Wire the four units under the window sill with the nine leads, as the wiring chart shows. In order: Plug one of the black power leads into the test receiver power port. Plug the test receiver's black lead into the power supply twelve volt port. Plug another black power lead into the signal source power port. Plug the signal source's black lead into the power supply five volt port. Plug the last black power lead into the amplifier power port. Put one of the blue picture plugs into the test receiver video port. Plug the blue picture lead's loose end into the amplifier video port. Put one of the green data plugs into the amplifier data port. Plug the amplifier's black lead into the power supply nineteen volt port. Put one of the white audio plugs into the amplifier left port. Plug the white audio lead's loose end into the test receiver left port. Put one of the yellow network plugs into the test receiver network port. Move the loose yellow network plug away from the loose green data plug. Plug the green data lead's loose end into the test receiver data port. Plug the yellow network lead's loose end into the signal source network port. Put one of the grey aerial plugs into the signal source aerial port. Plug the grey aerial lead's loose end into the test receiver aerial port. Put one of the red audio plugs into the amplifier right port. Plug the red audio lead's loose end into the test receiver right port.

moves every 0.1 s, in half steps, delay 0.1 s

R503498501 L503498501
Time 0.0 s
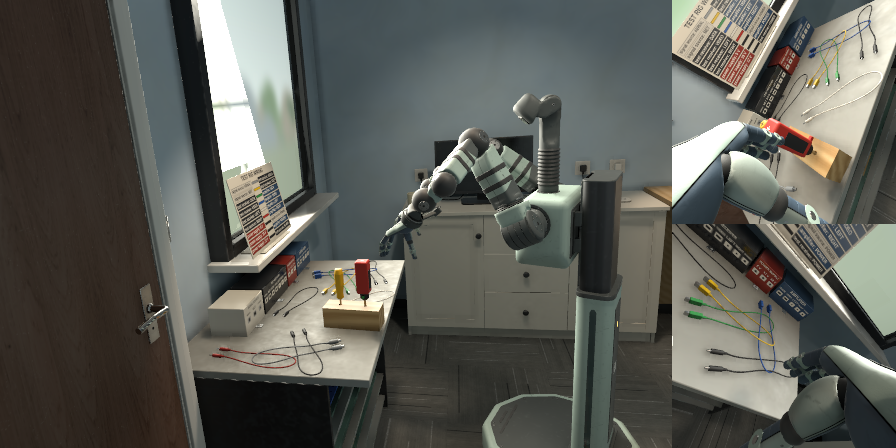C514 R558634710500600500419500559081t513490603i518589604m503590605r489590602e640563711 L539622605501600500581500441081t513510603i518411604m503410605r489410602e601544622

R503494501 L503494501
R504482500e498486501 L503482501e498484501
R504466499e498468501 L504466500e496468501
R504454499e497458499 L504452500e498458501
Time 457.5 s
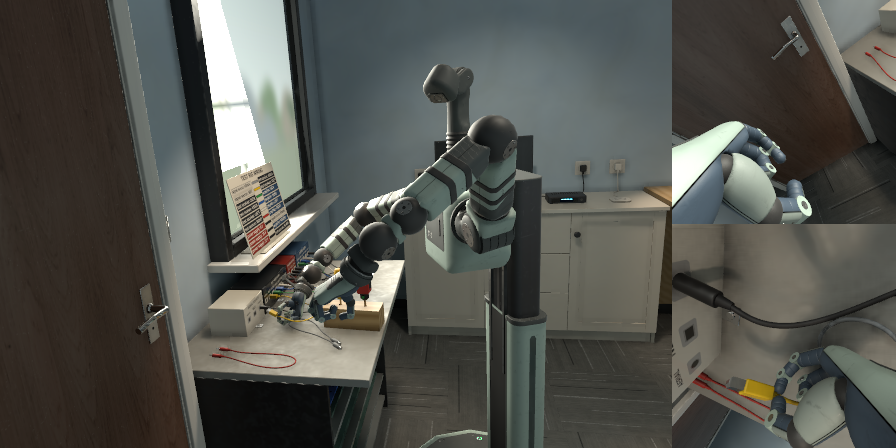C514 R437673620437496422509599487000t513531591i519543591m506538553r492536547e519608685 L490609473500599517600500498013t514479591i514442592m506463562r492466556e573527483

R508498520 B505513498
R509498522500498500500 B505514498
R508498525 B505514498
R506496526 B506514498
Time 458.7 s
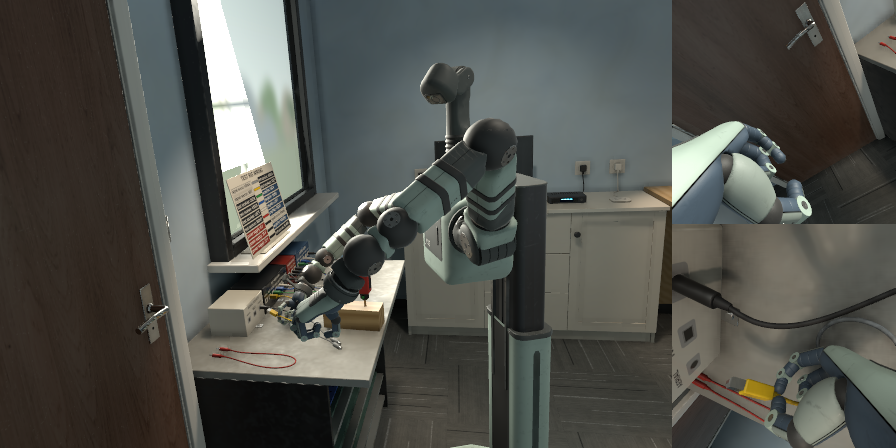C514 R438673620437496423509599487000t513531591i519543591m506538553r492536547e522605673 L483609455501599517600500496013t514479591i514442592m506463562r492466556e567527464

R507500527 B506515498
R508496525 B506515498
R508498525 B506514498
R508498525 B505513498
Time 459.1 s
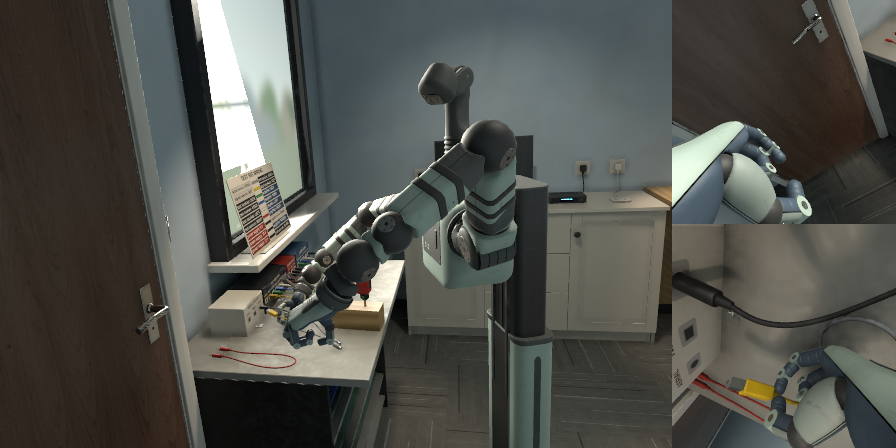C514 R437673620437496423509599487000t513531591i519543591m506538553r492536547e522604667 L481609448501599517600500496013t514479591i514442592m506463562r492466556e564527457

R507500523501498502500 B505513498
R506500521 B505513498
R506498519 B505512498
R505498517 B504510498
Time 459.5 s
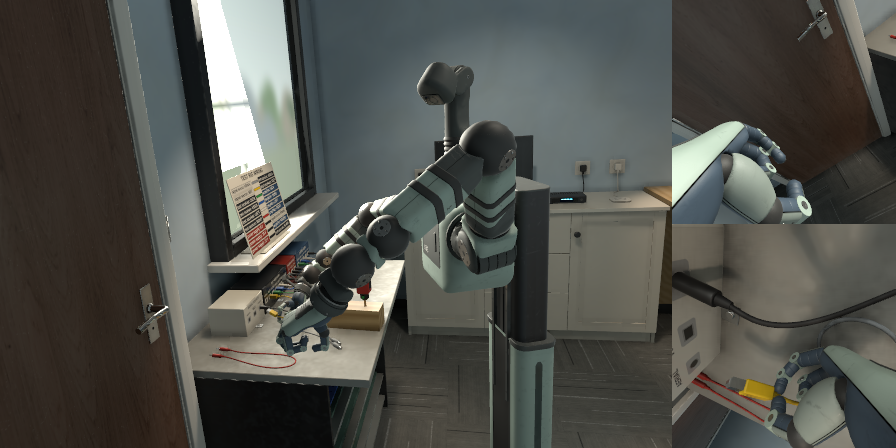C514 R437673620437496422509599488000t513531591i519543591m506538553r492536547e523603662 L478609442501599517600500495013t514479591i514442592m506463562r492466556e562527450

R507498517 B504509499
R507498517 B504509499
R506498515 B503508499
R504500511 B503507499
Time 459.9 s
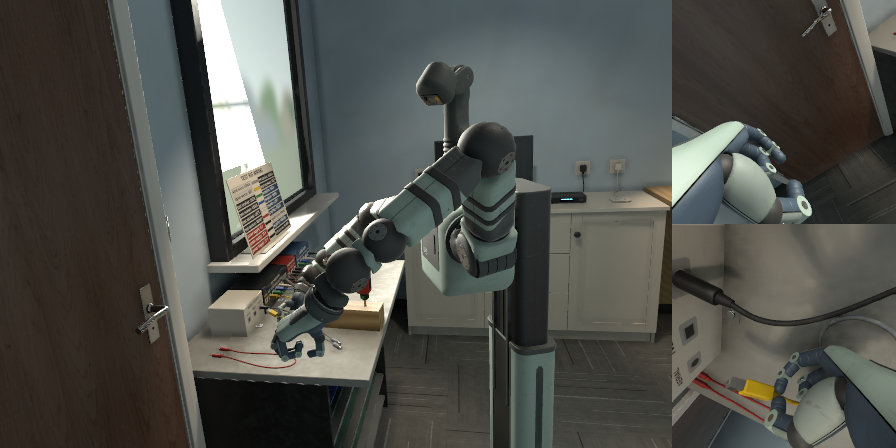C514 R437673620437496423509599488000t513531591i519543591m506538553r492536547e523603659 L477609439501599517600500495013t514479591i514442592m506463562r492466556e560527447

R504498511500498500500 B503506499
R504498509 B502505499
R502498506 B501504499
R502498506 B501503499
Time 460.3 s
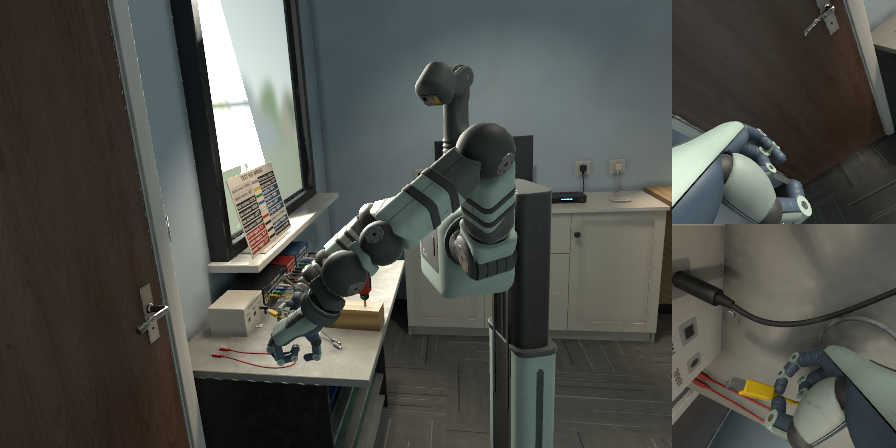C514 R437673620437496422509599488000t513531591i519543591m506538553r492536547e523603657 L476609436501599517600500494013t514479591i514442592m506463562r492466556e559527444

hold
hold
hold
hold
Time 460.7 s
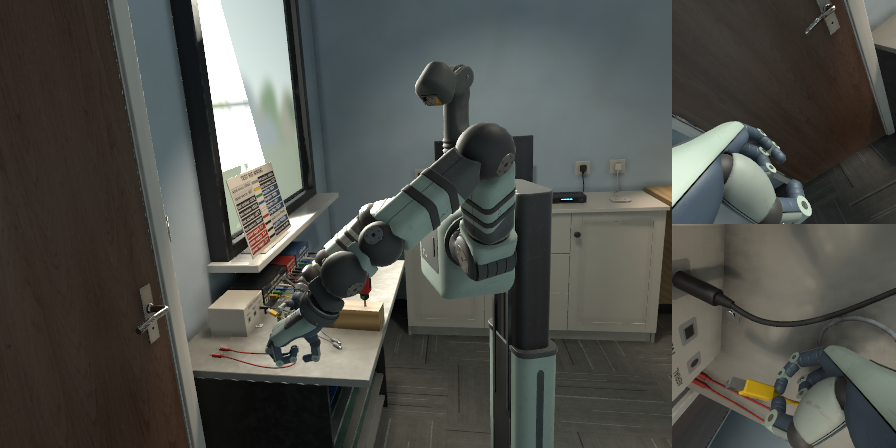C514 R437673620437496422509599488000t513531591i519543591m506538553r492536547e523603656 L475609436501599517600500494013t514479591i514442592m506463562r492466556e559527443

Re492496497
hold
Re490488496
hold
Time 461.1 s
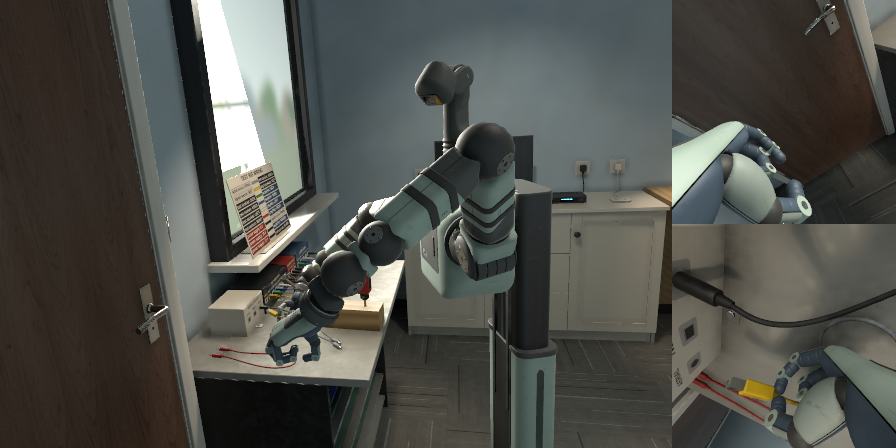C514 R437673620437496422509599488000t513531591i519543591m506538553r492536547e521601656 L475609436501599517600500494013t514479591i514442592m506463562r492466556e559527443

Re487490494
hold
hold
hold
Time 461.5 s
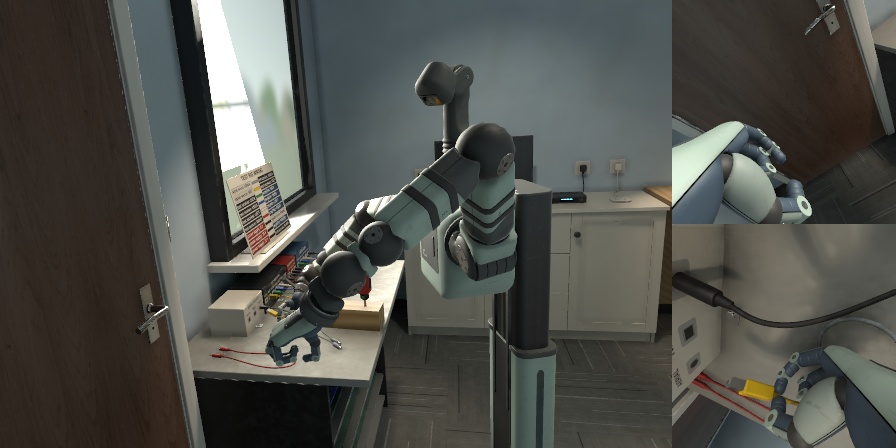C514 R437673620437496422509599488000t513531591i519543591m506538553r492536547e520600655 L475609436501599517600500494013t514479591i514442592m506463562r492466556e559527443

R504482488510496494500
R504466477525492488500e486442503
R506470476539486480500e475428491
R508480482552482475500
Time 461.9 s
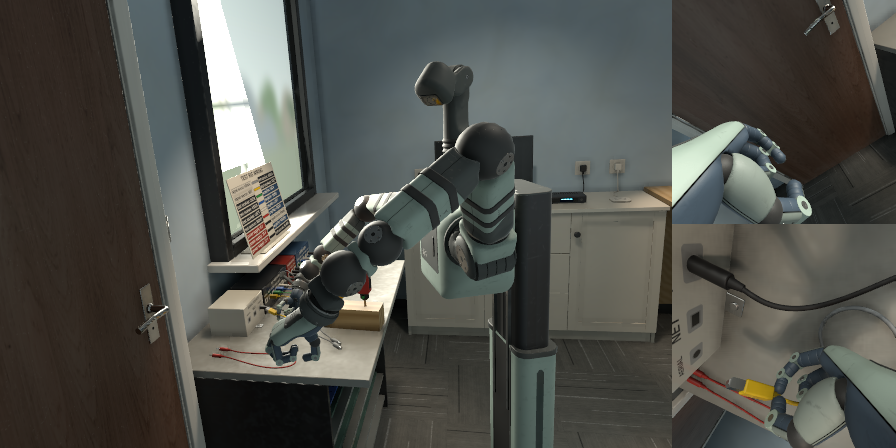C514 R438669617441510420516599501000t513531591i519543591m506538553r492536547e517590655 L475609436501599517600500494013t514479591i514442592m506463562r492466556e559527443

R509488484561480474500
R507494486563480475500
R508500488564480477500
R508504488565480478500
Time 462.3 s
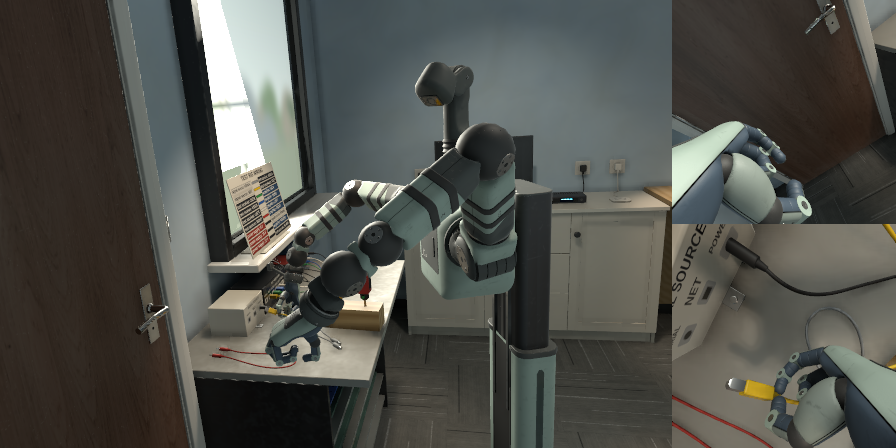C514 R440669614456549425529587540000t513531591i519543591m506538553r492536547e509579648 L475609436501599517600500494013t514479591i514442592m506463562r492466556e559527443

R509508486566480482500
R509510484568480486500
R509516486566480488500
R509524486565482489500
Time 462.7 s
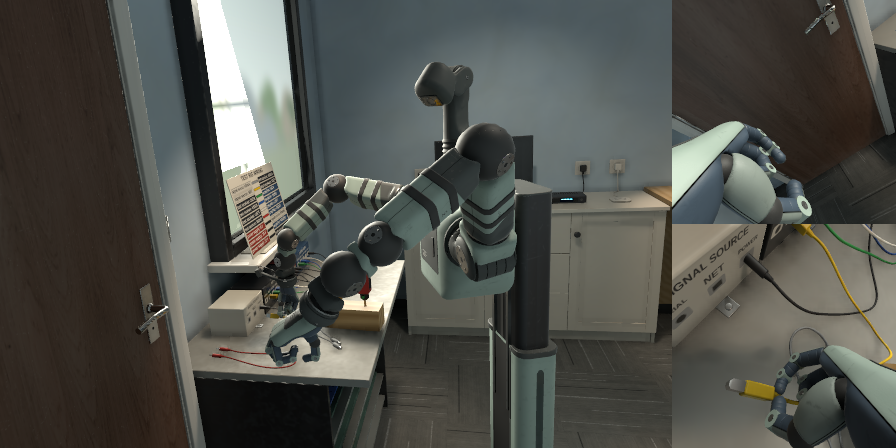C514 R442671613474585454530552580000t513531591i519543591m506538553r492536547e494571627 L475609436501599517600500494013t514479591i514442592m506463562r492466556e559527443

R511528485561482491500
R510530487552484496500
R510530492534490499500t502507497i498496497
R509530494521494498500t502505498i497497498
